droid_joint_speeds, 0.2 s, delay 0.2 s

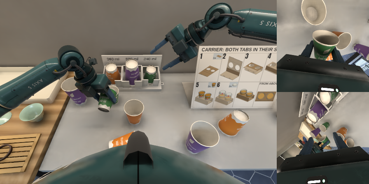R joints 101 45 -102 96 -59 48 68, 523 -82 270, 17 66 -74, -41 -63 -66, 66. L joints 53 42 -55 110 -104 89 43, 429 127 141, 1 -32 -95, -24 -92 31, 57. Torso joints 388. Base. Head 0 49. Camera 108 0 553, 66 0 -75, 0 -100 0

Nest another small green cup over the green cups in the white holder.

[-0.22, 0.32, 0.24, 0.26, 0.44, -0.23, 0.02, 0.40, -0.01, -0.05, 0.16, 0.09, -0.01, -0.10, 0.72, 0.49, 0.000, 0.000, 0.000, 0.00, 0.00, 0.00]
